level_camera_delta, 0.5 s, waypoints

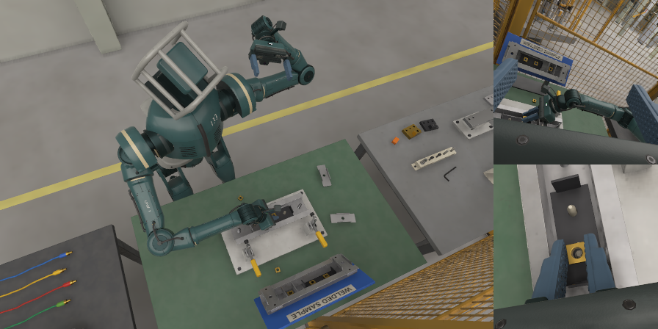R 150 1152 360, 56 79 24, 39 0 -92, 18. L 110 706 696, 16 7 -98, -93 -31 -18, 110. Base. Camera 2067, 3 89 46, 100 -3 0

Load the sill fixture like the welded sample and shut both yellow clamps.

R499513500500500499482 B500500500
